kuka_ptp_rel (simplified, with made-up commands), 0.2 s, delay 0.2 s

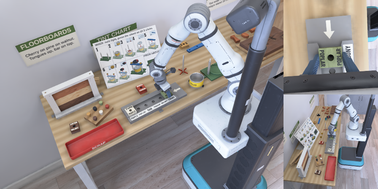R joints -43 30 125 -18 38 149, 372 232 41, 0 -26 -97, -100 -1 0, 57. Torso joints 523. Base. Camera -484 748 1119, 63 -26 -73, -48 -87 -10

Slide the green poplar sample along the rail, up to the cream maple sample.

PTP_REL {A1 -3.62, A2 2.87, A3 -6.37, A4 2.06, A5 3.85, A6 1.40}
GRIP(47.0)
